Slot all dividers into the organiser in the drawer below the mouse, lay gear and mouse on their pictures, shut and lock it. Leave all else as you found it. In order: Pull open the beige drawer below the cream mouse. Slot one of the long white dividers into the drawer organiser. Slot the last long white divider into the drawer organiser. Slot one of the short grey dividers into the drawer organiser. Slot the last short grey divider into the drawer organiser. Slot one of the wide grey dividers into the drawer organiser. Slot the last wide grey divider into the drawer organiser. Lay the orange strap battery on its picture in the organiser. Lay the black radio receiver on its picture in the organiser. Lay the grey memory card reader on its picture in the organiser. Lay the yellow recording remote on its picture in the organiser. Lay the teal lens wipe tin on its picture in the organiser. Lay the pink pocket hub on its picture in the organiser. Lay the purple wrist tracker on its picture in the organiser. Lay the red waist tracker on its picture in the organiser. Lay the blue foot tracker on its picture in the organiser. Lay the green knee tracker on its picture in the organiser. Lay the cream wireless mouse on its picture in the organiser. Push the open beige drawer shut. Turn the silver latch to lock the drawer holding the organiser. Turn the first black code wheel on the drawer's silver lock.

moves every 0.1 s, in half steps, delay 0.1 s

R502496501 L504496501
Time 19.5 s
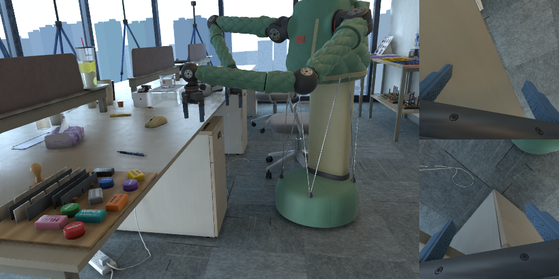C516 R534600773500600500565500424110e514463866 L478583618500600500565500424110e603541601

L502496501
L503496499
B500501499
hold
L504498499 B500502498
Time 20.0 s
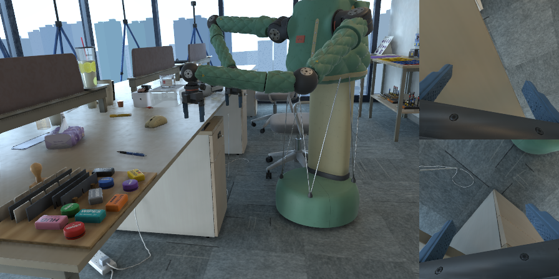C516 R534600773500600500565500424110e514463866 L478583618500600500565500424110e603540601

L505498497500498500500
B501502498
L505496497 B501502497
B501503496
L505496497 B500504497
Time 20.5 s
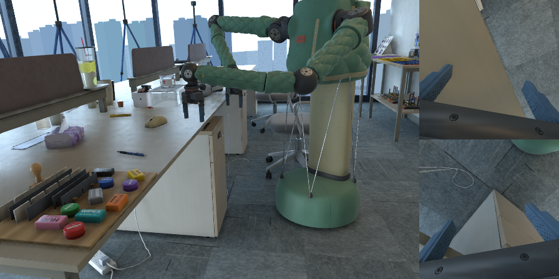C516 R535600773500600500564500424110e516463867 L478583619501600500565500424110e603541601

L506494496499498502500 B500504497
L506496494 B501504496
L506498494500498500500 B501504495
L506498496 B501505495
L506496496500498500500 B501505495
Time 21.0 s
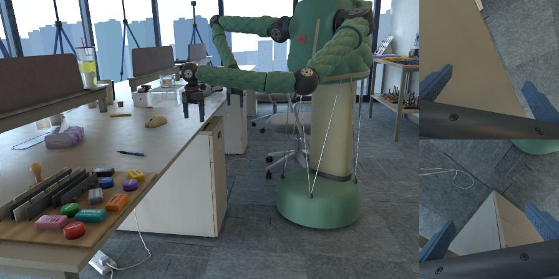C516 R537600773500600500563500423110e519463867 L478583618500600500565500424110e603541599

L508496494500496500500 B501506494
L509496492 B501506494
L508496494500498500500 B501506494
L506496494500498500500 B501506493
L506498494500496500500 B501507492
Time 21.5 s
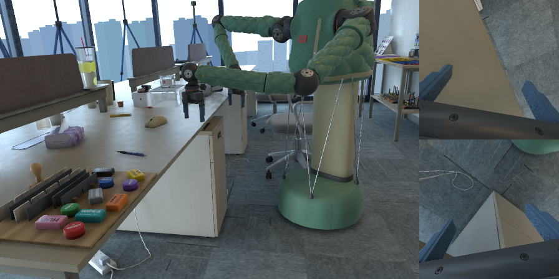C516 R539600773500600500562500421110e523463868 L478583618501600500565499424110e602541597

L506496494 B501507492
L509496492499496502500 B501508492
L509496492 B501508492
L510496491502496501500 B502508492
L509496492 B502508491
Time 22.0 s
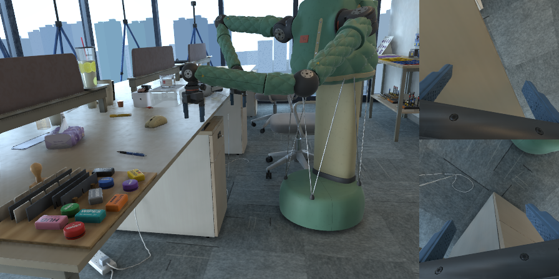C516 R542600774500600500559500419110e529463868 L478583618500600500565500424110e602542594

R502498501 L510498491500496500500 B501509491
L509498492 B501510490
L512496489500496500500 B502510490
L512496489500496500500 B502510490
L510498489500494500500 B502510489
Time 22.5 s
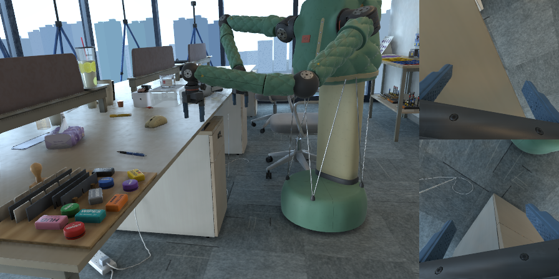C516 R546600774500600500556500417110e536463869 L478583618500600500565500424110e601543590

L510498491 B502510489
L510496491500496500500 B502511489
L512496489500496500500 B502511489
L513496487500494500500 B502511488
L513498487 B502512488
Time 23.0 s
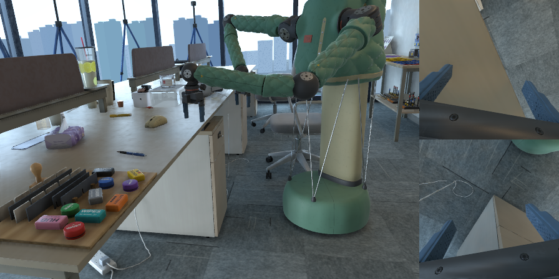C516 R550600774500600500553500415110e543463869 L478583618500600500565500424110e600544586

L510498489500496500500 B502513487
L511496487500494500500 B502512487
L511494487500494500500 B502512487
L513496487500494500500 B502512487
L512496489 B502513486
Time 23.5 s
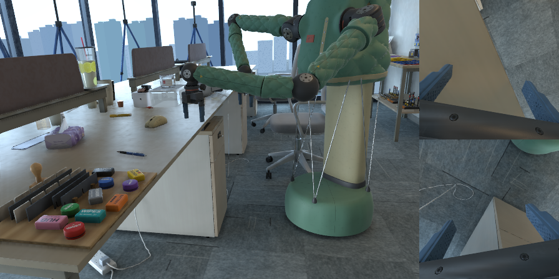C516 R555600774500600500549500413110e553463869 L478583618500600500565499424110e598545582

L513498487500496500500 B502514486
L513496485500494500500 B502514486
L514498484502494501500 B503514486
L513498485500494500500e504498495 B503514485
L513498485500494500500 B503514485
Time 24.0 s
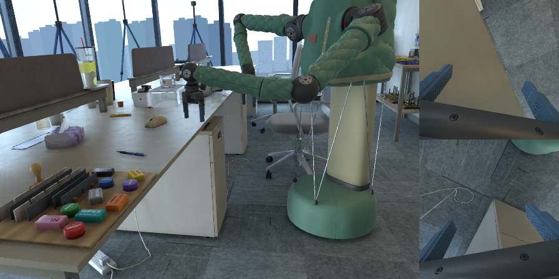C516 R560600773500600500544500410110e563463868 L478583618500600500565500424110e596546576

L513496487500494500500 B502514485
L513496485500494500500 B502515485
L514498484500494500500 B503515485
L514496484500494500500 B503515484
L514498484500492500500 B503516483
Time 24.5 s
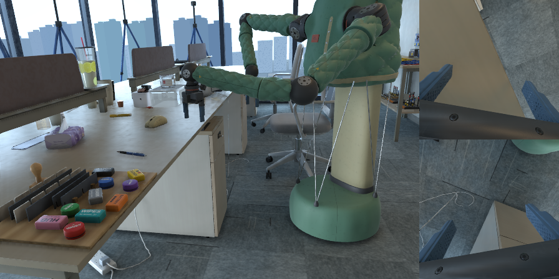C516 R565600772500600500540500408110e572463867 L478583618500600500565500424110e594546572

L513496485500492500500 B502516484
L514496484499494502500 B503516484
L514496484499494502500 B503516483
L515496482500494500500 B503516483
L516498484503494499500 B503516483
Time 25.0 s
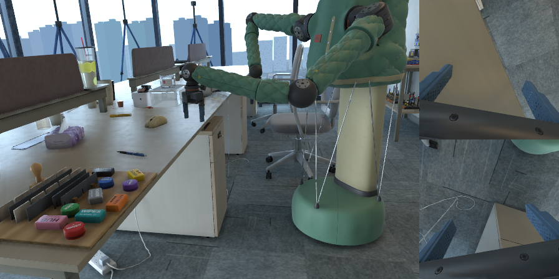C516 R572600771500600500534500406110e586463865 L478583619500600499565500424110e591548565

L516498484502492501500 B503517482
L516498482500492500500 B503517482
L515496482500494500500 B503517482
L515496482500494500500 B503517483
L514498484500492500500 B503518482
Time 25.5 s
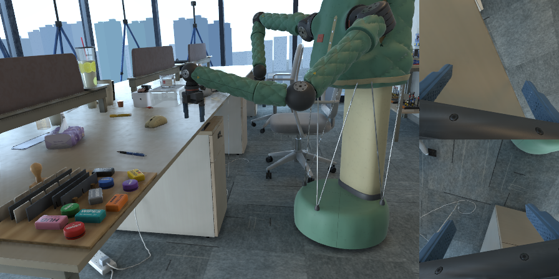C516 R578600769500600500528500404110e598463863 L478583619500600500565500424110e587550559

L515496482500492500500 B503517482
L516496482500494500500 B503517482
L516498482500494500500 B503518481
L516498482500492500500e506500489 B503518481
L515498480500492500500 B503517482
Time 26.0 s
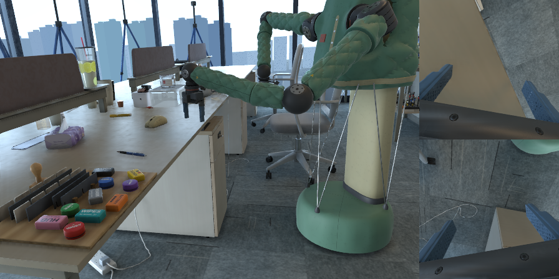C516 R585600767500600500521500402110e611463859 L478583619500600500565500424110e583551552

L515496480500492500500 B504518482
L516498482500492500500 B504518481
L515498482500492500500 B503518481
L515496482500492500500 B503518481
L517494480500494500500 B503518481
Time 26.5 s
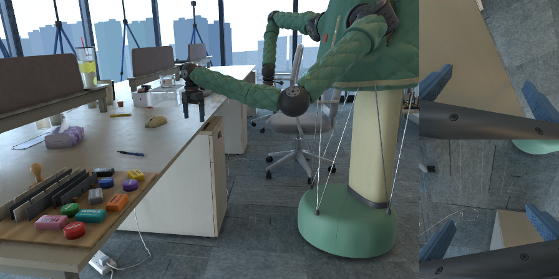C516 R591600764500600500515500401110e623463854 L478583619500600500565500424110e578552546

L517496480500494500500 B503518481
L515500480500492500500 B503519481
L515498480500492500500 B504519481
L516498482500492500500 B504519480
L515498480500492500500 B503518480
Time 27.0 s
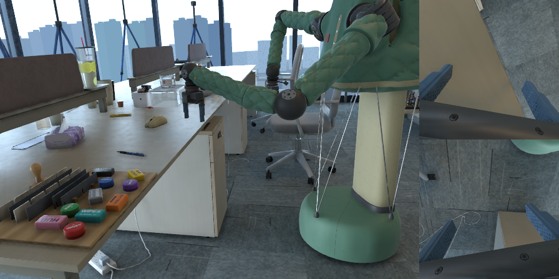C516 R598600761500600500508500400110e636463848 L478583619500600500565500424110e573554540

L515498480500492500500 B503518481
L517494480500492500500 B503519481
L517496480502492501500 B504519480
L515498480502492501500 B504519480
L515498482500494500500 B503519480
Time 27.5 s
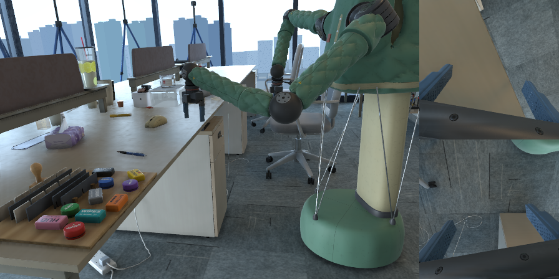C516 R604600758500600500502500400110e646463843 L478583619500600500565500424110e568555535

L515498480500492500500 B503519481
L518496479500492500500 B503519481
L515496480500492500500 B504518481
L516498482500492500500 B504518480
L515500480500492500500 B503519480
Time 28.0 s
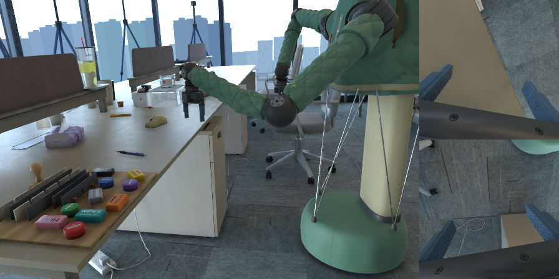C516 R610600753500600500494500400110e660463834 L478582620500600500565500424110e561557529

L515498480500492500500 B503519481
L517496480500494500500 B503519481
L517496480500494500500e506498487 B504518480
L515498480500492500500 B503518480
L513496479500492500500 B503518481
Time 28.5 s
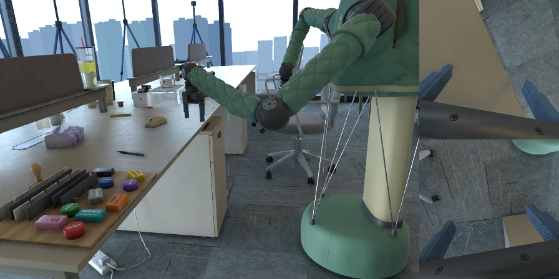C516 R616600748500600500487500401110e671463826 L478582620500600500565500424110e554558523

L515500480500492500500 B503519481
L515498480500492500500 B504519481
L515498482500492500500 B503518481
L515498482500492500500 B503518481
L517498480500494500500 B503518481
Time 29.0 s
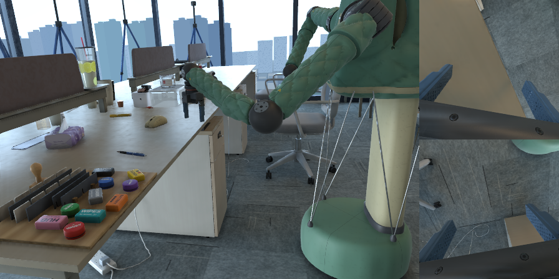C516 R621600743500600500480500402110e682463817 L478583620500600500565500424110e547559519

L515496480500494500500 B504517482
L515496482500492500500 B503517482
L513498481500492500500 B503518482
L515498482500492500500 B503518482
L515496480500494500500 B503518481
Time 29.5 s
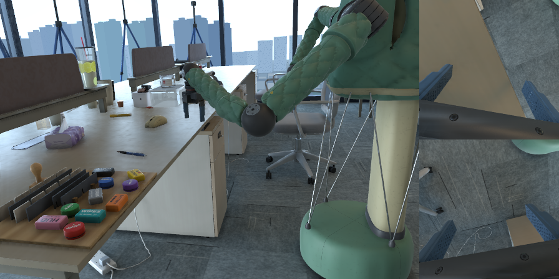C516 R626600738500600500474500403110e691463808 L478582620500600499565500424110e539561514

L515498482501494498500 B503517482
L515498482500492500500 B503517482
L513498481500492500500 B503516483
L515498482500494500500 B503517482
L513498481500494500500 B503517482
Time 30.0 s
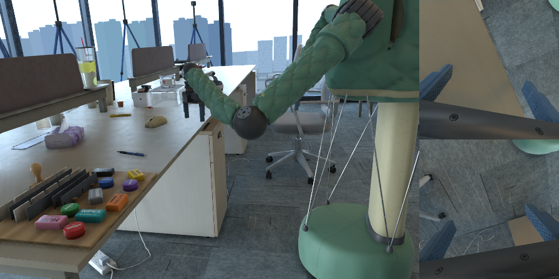C516 R630600733500600500468500405110e700463798 L478583620500600499565500424110e532562511

L513498481500494500500 B503516483
L513496481500492500500 B503516484
L514498484500492500500 B503516483
L512498483500494500500 B503516483
L514498484502494501500 B503516484
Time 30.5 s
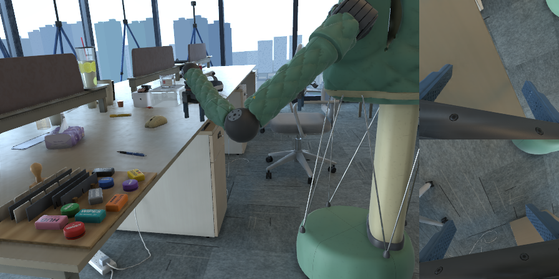C516 R634600728500600500462500408110e707463789 L478583620500600499565500424110e525563508

L512496483502494501500 B503516484
L513498481501494498500 B503515484
L512498483500494500500 B502515484
L511498485500494500500 B502515485
L512498483500494500500e501498490 B503514485
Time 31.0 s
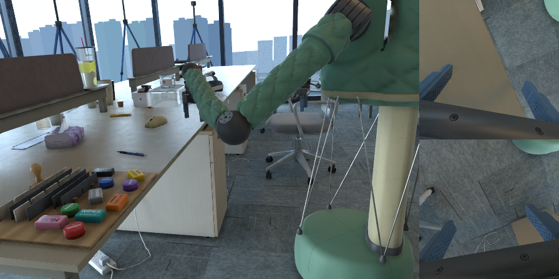C516 R637600723500600500457500410110e714463780 L478583620500600500564500423110e518564506

L512498483500494500500 B503514485
L511498485500494500500 B502514485
L511498485500494500500 B502514486
L511496485500494500500 B503514486
L510498484500494500500 B503514486
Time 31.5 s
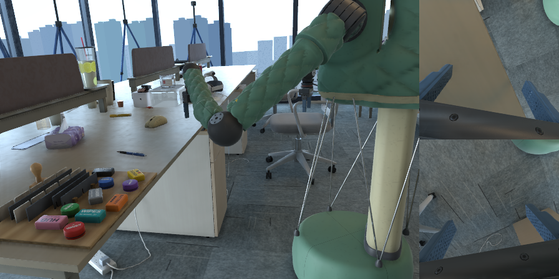C516 R640600718500600500452500412110e719463771 L478583620500600500565500424110e510564504

L510498484 B502513486
L510498484500496500500 B502512487
L511496487500494500500 B502512487
L511498487500494500500 B502512487
L509498486501496498500 B502512488
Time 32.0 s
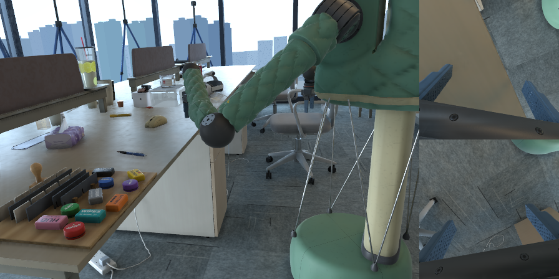C516 R642600714500600500448500415110e724463763 L478583620500600500564500424110e504565502

L509498486500496500500 B502512488
L509498486500494500500 B502511488
L509498486 B502511488
L508498488500496500500 B502511489
L508498488500496500500 B502511490
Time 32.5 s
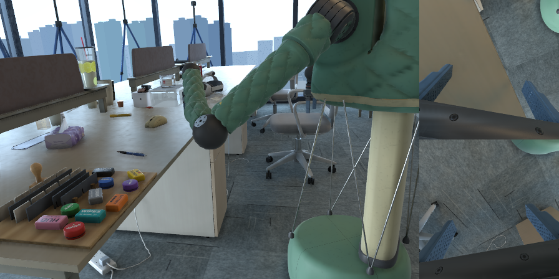C516 R643600710500600500445500417110e727463756 L478583620500600499564500423110e499565502

L508498488500496500500 B502510490
L506496487500496500500 B502510489
L508498490500496500500 B501509490
L508498490500496500500 B501509491
L508498488500496500500 B501509491
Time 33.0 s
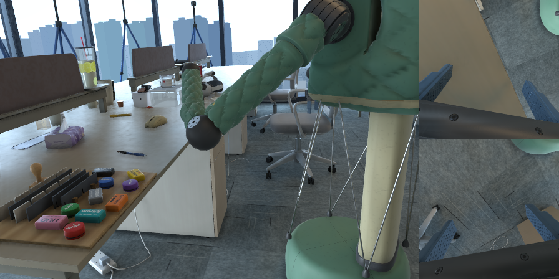C516 R645600706500600500441500419110e731463748 L478583620500600499564500423110e493566501

L506498487502496501500 B502508491
L506498489 B502508492
L505498491500496500500 B502508492
L505498491 B501508492
L505498491500498500500 B501507492
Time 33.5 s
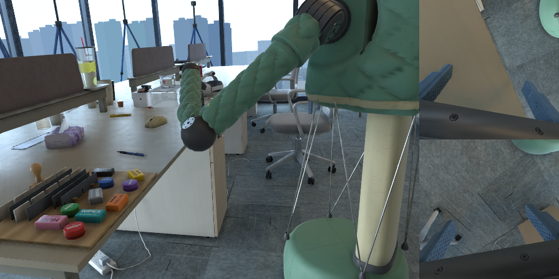C516 R646600704500600500439500421110e733463743 L478583620500600500564500423110e489566501

L506496489500498500500 B501507493
L505498491500496500500 B501506493
L505498491 B501506494
L504498493500498500500 B501506494
L504498493500498500500 B501506494
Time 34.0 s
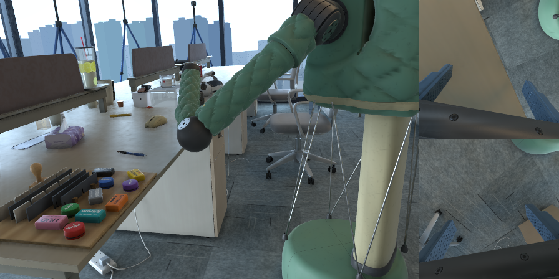C516 R647600701500600500437500422110e734463738 L478582620500600499564500423110e486566501

L504498493 B501505494
L504498493500498500500 B501504495
L504498493 B501504496
L504498493500498500500 B500504496
B500504496
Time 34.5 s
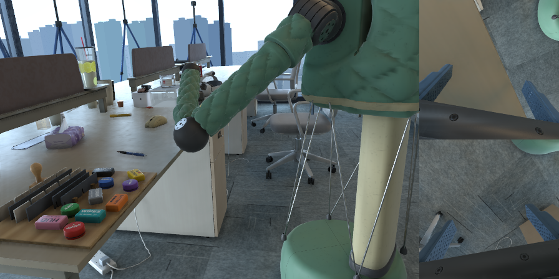C516 R647600700500600500436500423110e736463735 L478583620500600499564500423110e483567501

L502498494 B501503497
L502498494502498501500 B501503497
L501498496
B500502498
L503498497 B500502498
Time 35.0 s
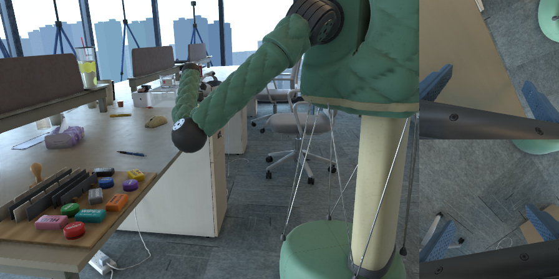C516 R647600699500600500435500424110e736463733 L478583620500600500564500423110e482567500

L501498496
B500501499
L501498496
hold
hold
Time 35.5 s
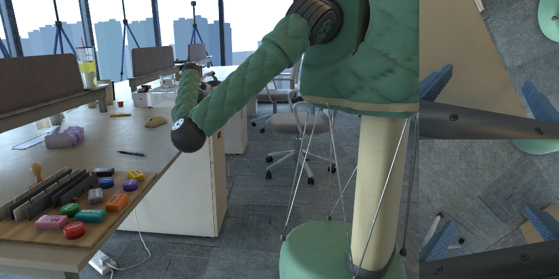C516 R648600698500600500435500424110e737463732 L478583620500600500564500423110e481567500

hold
R479504495503500503460 L497492482500502500500e488480485
R458510494509502505460e541614486 L496486469500504500500e477458467
R450512492511502506460e559656469 L493482458500506500500e477452456
R455510495511502506460e565670452 L494480454500508500500e487462456
R455510495511500506460 L494480447500508500500
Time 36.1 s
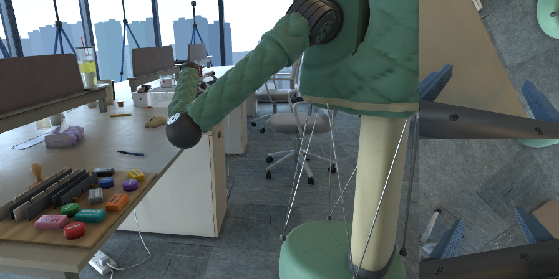C516 R640603697497600505434502425060e746488727 L477580614499600500561500421110e478558491

R453510497512500508474e534656450 L494478449500508500500
R453512495510500508500e514638458 L490480448500508500500
R446512497515498507500e495636465 L489476439500508500500
R432516496518496508500e482656458 L488472422499512502500
R421520497524494510500 L489466408499514502500
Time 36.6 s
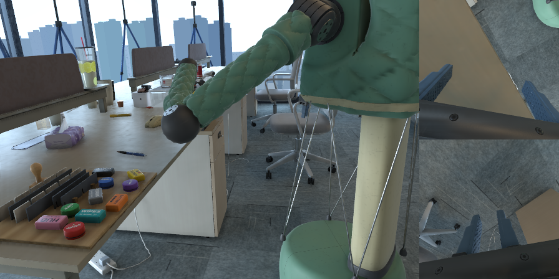C516 R627606697491598515435506425025e749524717 L475575600499600500555500417110e478549475

R410522497528488511500 L486458396499516502500
R403522499533484513500 L485456387500516500500
R403522501535482514500 L482456389498516499500
R417518502534482511500 L486462403498516499500
R429516504530480510500 L488466416500514500500
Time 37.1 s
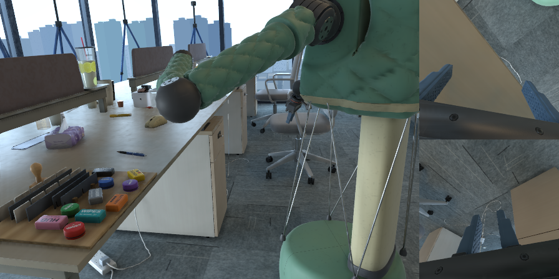C516 R603612697478590538442519421025e736559706 L471565574498600499543500410110e483520447

R435514506528480510500 L489468418499512502500
R443512506527482509500 L492468423499512502500
R447512506525482506500 L491468425499512502500
R450510504525482506500 L491468427500512500500e535330463
R450510504525480506500 L490466423498512499500e547350467
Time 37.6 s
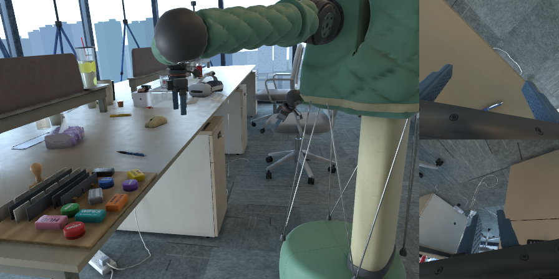C516 R588616698466578552453534419025e728569703 L468558555496600499533501406110e489486432

R443510506529478508500 L487462411500512500500e568352462
R441510506531476508500 L490462404500514500500e578352467
R441510506534474507500 L488458397499516502500e587360474
R437510506536470506500 L487454388499518502500e596370479
R437510506538468506500 L486452384499518502500
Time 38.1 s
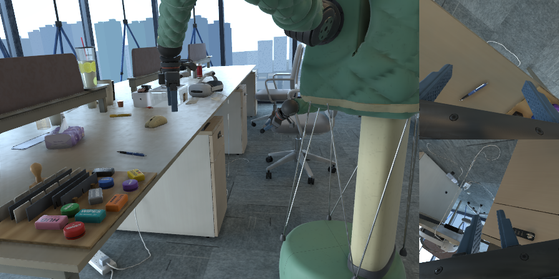C516 R572619700449558563469555423025e719576702 L464549529495600500520501402110e513438423

R434510507540466507500 L484450377499518502500
R437510506540466505500e468506513 L483448374499520502500
R435510506542464506500e467504516 L482448372499520502500
R437510504542464506500 L483448370497520501500
R439510505540464505500 L483448370497520501500
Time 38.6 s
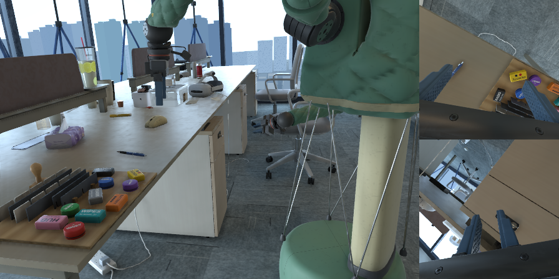C516 R555622701427532560486580441025e711578704 L459537497494600501503501400110e541418418

R444508504541464503500 L483448370499520502500
R446508505541464503500 L484448372499520502500
R448508504541464503500 L484448372499522502500
R451508502539464503500e465494522 L483448374499522502500
R451508502539464503500e462492525 L482448372499520502500
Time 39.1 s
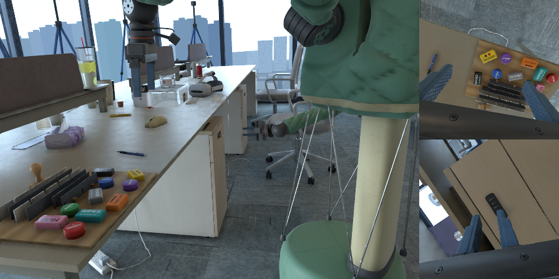C516 R540625702410511542498596472025e704578708 L454524464493600502484501401110e563416413

R453508501539466503500e459492526 L482448372497520501500
R463506502533472503500 L486454386497518501500
R474504502523480501500 L488460403499516502500
R487502500513488500500 L494470430499510502500
L496480454499506502500
